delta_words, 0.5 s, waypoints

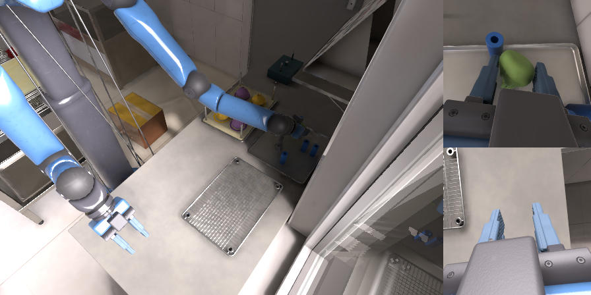R -232 702 226, 47 82 -32, -57 1 -82, 42. L 319 799 712, 59 64 49, 64 0 -77, 49. Base. Camera 848, -1 79 61, 100 1 0

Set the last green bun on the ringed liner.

R left 1 L left 44 up 83 away 31 tipaway 0 close 2 B500500500
